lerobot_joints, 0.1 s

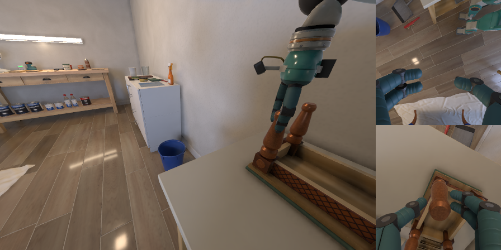R joints 77 60 -64 98 87 -90 86, 471 -222 934, -2 -1 -100, 84 -54 -1, 40, tips 0 -29 145, 12 28 147, -12 28 147. L joints 91 90 -59 119 -69 99 -125, 361 302 1105, 0 0 -100, -100 -4 0, 48, tips 0 33 130, 12 -32 131, -12 -32 130. Torso joints 484. Base. Head 0 28. Camera 199 0 1068, 88 0 -47, 0 -100 0
{"right_j1.pos": 76.9, "right_j2.pos": 60.3, "right_j3.pos": -64.5, "right_j4.pos": 98.5, "right_j5.pos": 87.4, "right_j6.pos": -90.0, "right_j7.pos": 86.3, "right_grip.pos": 31, "right_thumb_x.pos": 0.0, "right_thumb_y.pos": -28.8, "right_thumb_z.pos": 145.1, "right_index_x.pos": 11.5, "right_index_y.pos": 27.9, "right_index_z.pos": 146.6, "right_middle_x.pos": -11.5, "right_middle_y.pos": 28.1, "right_middle_z.pos": 146.9, "left_j1.pos": 90.7, "left_j2.pos": 89.5, "left_j3.pos": -59.3, "left_j4.pos": 118.5, "left_j5.pos": -69.0, "left_j6.pos": 98.8, "left_j7.pos": -124.8, "left_grip.pos": 38, "left_thumb_x.pos": 0.0, "left_thumb_y.pos": 33.1, "left_thumb_z.pos": 129.8, "left_index_x.pos": 11.5, "left_index_y.pos": -32.4, "left_index_z.pos": 131.1, "left_middle_x.pos": -11.5, "left_middle_y.pos": -32.1, "left_middle_z.pos": 130.4, "t1.pos": 483.8, "forward.pos": 0.0, "left.pos": 0.0, "turn_left.pos": 0.0, "pan.pos": 0.0, "tilt.pos": 28.0}

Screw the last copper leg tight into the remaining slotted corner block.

{"right_j1.pos": 76.7, "right_j2.pos": 60.3, "right_j3.pos": -64.9, "right_j4.pos": 99.0, "right_j5.pos": 86.5, "right_j6.pos": -89.5, "right_j7.pos": 57.3, "right_grip.pos": 32, "right_thumb_x.pos": 0.0, "right_thumb_y.pos": -29.0, "right_thumb_z.pos": 145.0, "right_index_x.pos": 11.5, "right_index_y.pos": 28.2, "right_index_z.pos": 146.5, "right_middle_x.pos": -11.5, "right_middle_y.pos": 28.8, "right_middle_z.pos": 146.8, "left_j1.pos": 90.8, "left_j2.pos": 89.7, "left_j3.pos": -59.1, "left_j4.pos": 118.7, "left_j5.pos": -68.9, "left_j6.pos": 98.9, "left_j7.pos": -124.7, "left_grip.pos": 38, "left_thumb_x.pos": 0.0, "left_thumb_y.pos": 33.3, "left_thumb_z.pos": 129.7, "left_index_x.pos": 11.5, "left_index_y.pos": -32.6, "left_index_z.pos": 131.1, "left_middle_x.pos": -11.5, "left_middle_y.pos": -32.6, "left_middle_z.pos": 131.2, "t1.pos": 483.2, "forward.pos": 0.0, "left.pos": 0.0, "turn_left.pos": 0.0, "pan.pos": 0.1, "tilt.pos": 28.0}
